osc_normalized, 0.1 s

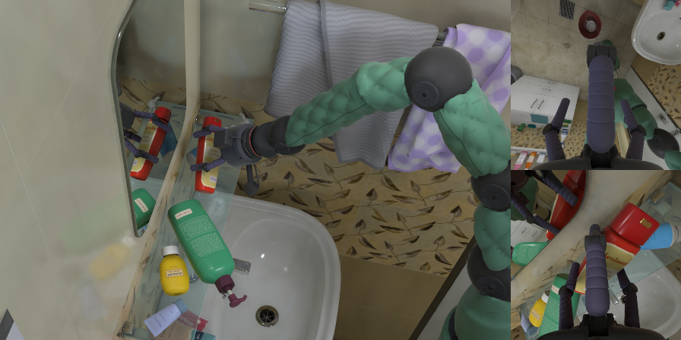R 286 -762 86, 40 -63 -66, -83 -55 2, 72. L 488 -89 278, 0 0 -100, 0 -100 0, 102. Camera 747 9 1217, -38 -47 -80, -83 55 7

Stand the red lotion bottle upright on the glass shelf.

[0.005, -0.002, 0.008, -0.103, 0.030, 0.053, -0.22, 0.000, 0.000, 0.000, 0.000, 0.000, 0.000, -1.00]
